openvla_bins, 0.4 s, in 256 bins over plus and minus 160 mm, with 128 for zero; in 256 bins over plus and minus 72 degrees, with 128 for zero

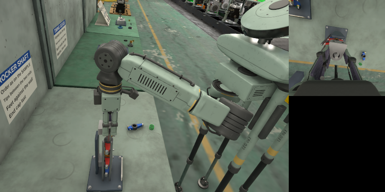R -118 99 619, -13 82 55, -23 -57 79, 37. Base. Camera 689, 13 -83 -55

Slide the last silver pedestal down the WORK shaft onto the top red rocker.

127 134 132 128 128 128 0 128 128 128
